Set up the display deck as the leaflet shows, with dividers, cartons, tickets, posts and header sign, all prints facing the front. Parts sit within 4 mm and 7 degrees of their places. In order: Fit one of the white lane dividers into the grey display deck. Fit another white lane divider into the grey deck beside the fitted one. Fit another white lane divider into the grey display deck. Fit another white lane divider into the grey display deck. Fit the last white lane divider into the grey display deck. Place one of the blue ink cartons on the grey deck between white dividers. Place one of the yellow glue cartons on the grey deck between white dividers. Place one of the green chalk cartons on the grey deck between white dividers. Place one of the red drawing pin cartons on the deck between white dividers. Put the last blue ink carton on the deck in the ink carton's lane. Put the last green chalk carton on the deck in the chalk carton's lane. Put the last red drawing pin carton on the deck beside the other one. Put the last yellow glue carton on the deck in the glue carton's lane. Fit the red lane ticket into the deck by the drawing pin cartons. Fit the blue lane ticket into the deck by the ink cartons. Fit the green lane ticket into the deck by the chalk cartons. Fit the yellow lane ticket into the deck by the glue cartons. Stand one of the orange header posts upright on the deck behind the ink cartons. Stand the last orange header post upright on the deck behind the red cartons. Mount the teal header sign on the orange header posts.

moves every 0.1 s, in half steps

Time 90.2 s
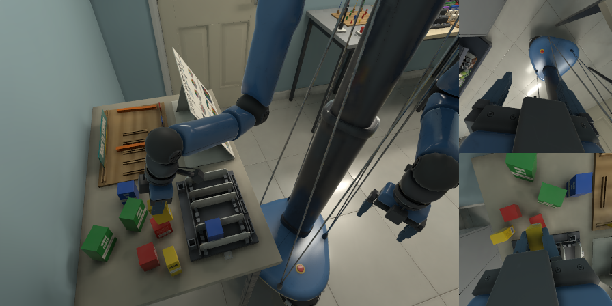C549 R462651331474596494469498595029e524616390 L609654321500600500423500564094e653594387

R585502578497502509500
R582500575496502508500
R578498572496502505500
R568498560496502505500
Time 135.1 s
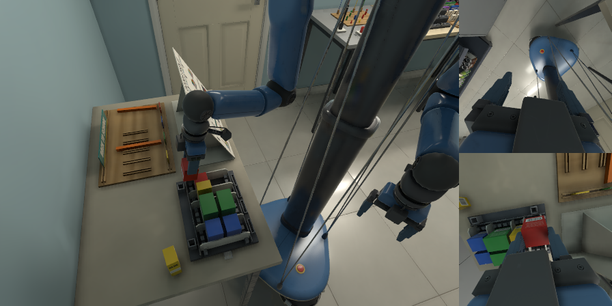C549 R480653367484599500470495595049e547617414 L609654321500600500423500564094e653594387

R591518530501504480500
R576518516501502480500
R553514507499500484500
R533512502499500488500
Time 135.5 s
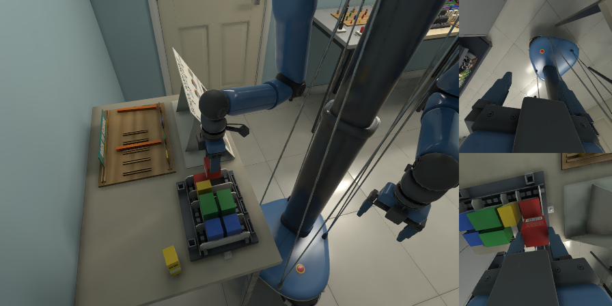C549 R495656370497600500471499596049e556614422 L609654321500600500423500564094e653594387

R522512500499500491500
R514514500
R507518500501500497500
R502518499
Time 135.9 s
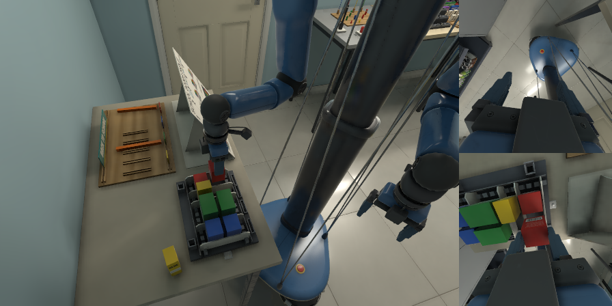C549 R498660370500600500471500596049e556614423 L609654321500600500423500564094e653593387

R500512500
hold
hold
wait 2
R497508499499500503500
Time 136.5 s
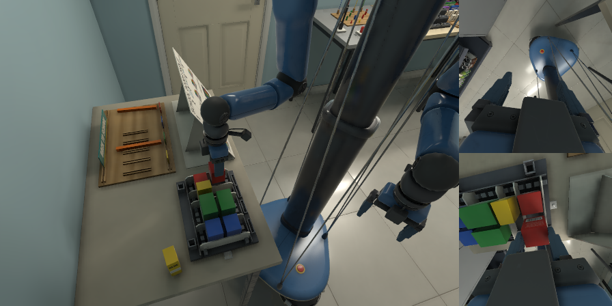C549 R498661370500600500471500596049e557614423 L609654321500600500423500564094e653593387

R497516499
R500524500499502503500
R500530500
R500536500500500500500
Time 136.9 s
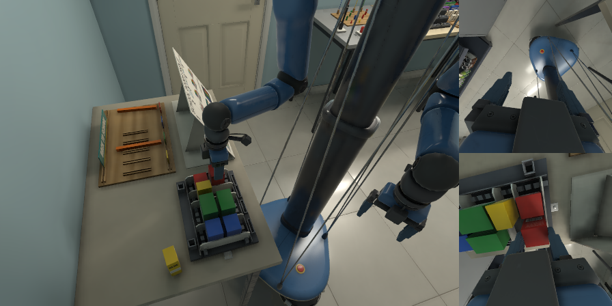C549 R498667370498600499471500596049e557613424 L609654321500600500423500564094e653593387

R500536500
R500530500
R500522500500500500512
R500512500
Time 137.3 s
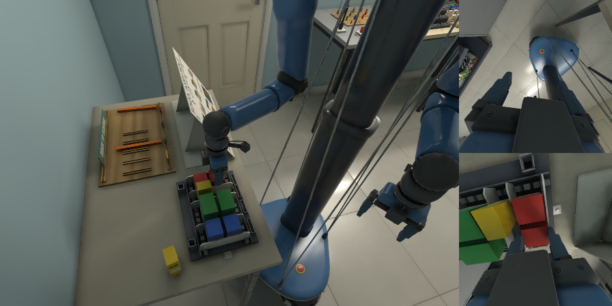C549 R498674370499600500471500596049e557613424 L608654321500600500423500564094e653593387

hold
hold
hold
hold
hold
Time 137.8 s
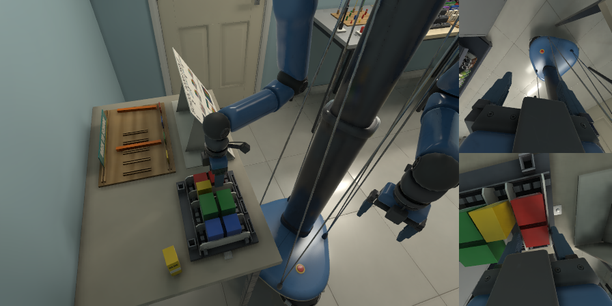C549 R498674370499600500471500596061e557613424 L609654321500600500423500564094e653593387

hold
R501490502
R501478502
R502468499
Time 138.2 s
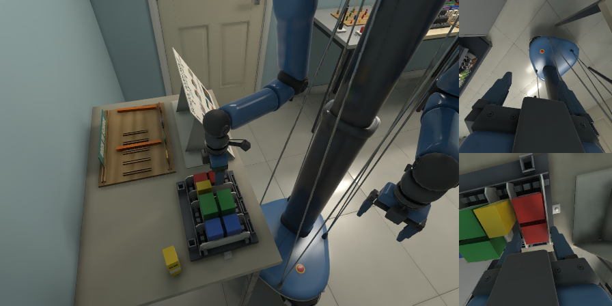C549 R498671370499600500471500596061e558613424 L609654321500600500423500564094e653593387

R502462496499502498497
R507460488496508498500
R513460479492516496500
R515458461491528494500
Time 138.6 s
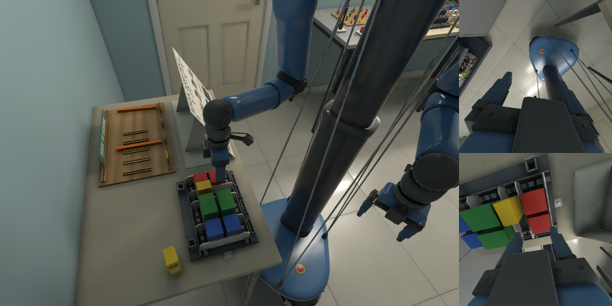C549 R500662367501600496481504598058e557613425 L609654321500600500423500564094e653593387

R511456442490542492497
R496464423493552497500
R477474409497558502497
R458484400502560506500
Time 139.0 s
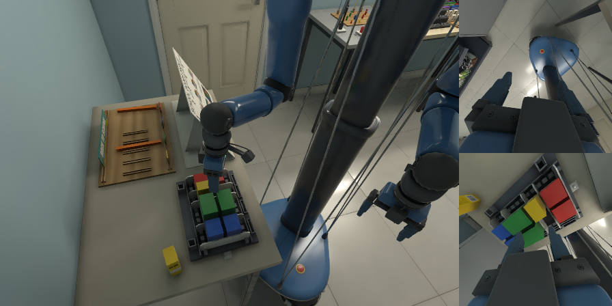C549 R497655349498600492521509597052e546616418 L609654321500600500423500564094e653593387

R445492395506562508497
R439498394506560508500
R438502395505558507497
R437506398505556504500
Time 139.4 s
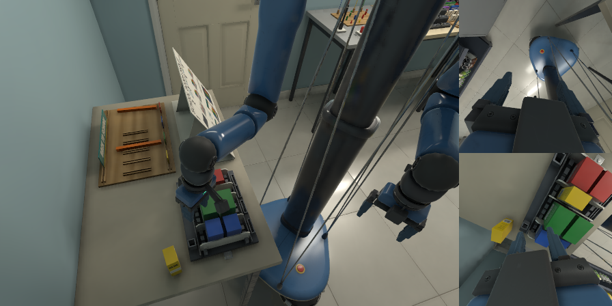C549 R484655325491600500562506579046e530617395 L608654321500600500423500564094e653593387

R440508401506552501497
R446510411506546498500
R456512426505538497500
R468510447503528498500
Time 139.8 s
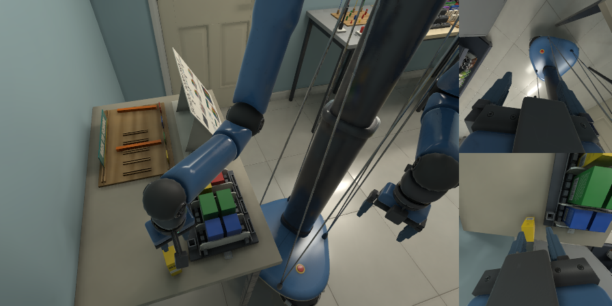C549 R473657306493599508584501555043e517610372 L608654320500600500423500564094e653593387

R479508466502518499500
R488510482499510498500
R493514490499506498497
R495518493500504500500
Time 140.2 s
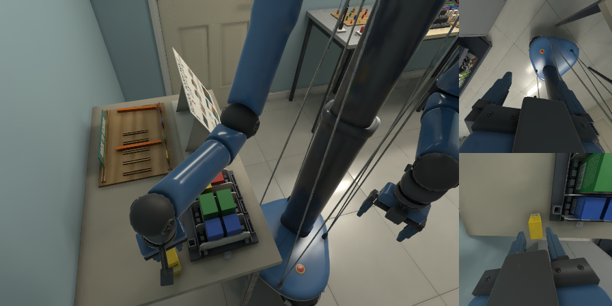C549 R471660302495599509588500548043e514607366 L609654321500600500423500564094e653593387

R499518498
R500512500
R500506500
hold
